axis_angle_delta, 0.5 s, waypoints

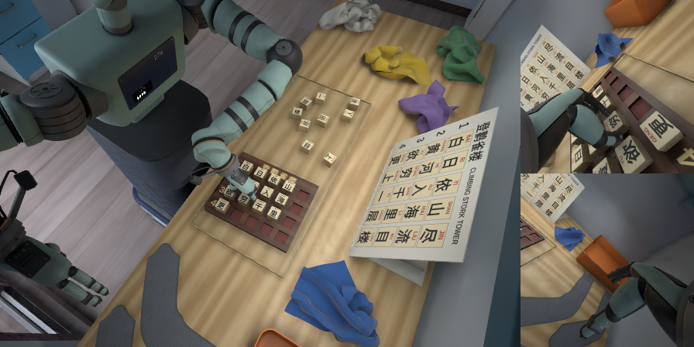R 419 -425 1084, 0 0 -100, 100 -1 0, 81, tips 13 -10 103, 18 89 104, 3 90 105. L 468 -70 806, -1 0 -100, -99 -13 1, 18, tips 12 -18 104, 12 -60 105, 5 -38 53. Base. Camera 710 -331 1580, -28 39 -87, 82 57 -1

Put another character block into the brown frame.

right position: 0.0 0.0 0.0; rotation: -0.57 0.82 -0.06 0.1; thumb: 0.0 0.0 0.0; index: 0.0 0.0 0.0; middle: 0.0 0.0 0.0
left position: 0.1 1.2 2.6; gripper: 1.9; thumb: 0.0 0.0 0.0; index: 0.0 0.0 0.0; middle: 0.0 0.1 0.6
base: 0.0 0.0 0.0
